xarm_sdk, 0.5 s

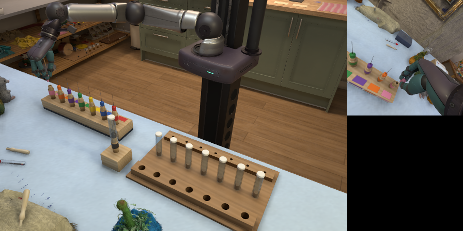R 621 -353 149, 4 2 -100, 99 16 4, 4, tips 15 35 124, 24 53 126, 6 56 125, -10 43 56, -22 42 51. Base. Camera 1062 639 666, -63 -52 -58, -64 77 1
arm.set_servo_cartesian([621.2, -353.5, 148.8, 177.5, -0.7, 99.5])
arm.set_gripper_position(38)
arm.move_thumb(15.4, 35.2, 124.2)
arm.move_index(24.2, 53.1, 125.6)
arm.move_middle(6.0, 55.9, 124.6)
arm.move_ring(-10.1, 42.8, 55.6)
arm.move_little(-22.1, 42.2, 50.5)
base.move(0.0, 0.0, 0.0)

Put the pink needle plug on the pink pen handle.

arm.set_servo_cartesian([621.3, -351.7, 146.3, 177.5, -0.8, 99.5])
arm.set_gripper_position(0)
arm.move_thumb(17.1, 45.4, 121.1)
arm.move_index(22.4, 46.7, 123.1)
arm.move_middle(5.7, 51.0, 122.1)
arm.move_ring(-10.3, 43.0, 55.5)
arm.move_little(-21.7, 42.2, 50.4)
base.move(0.1, 0.2, 0.0)
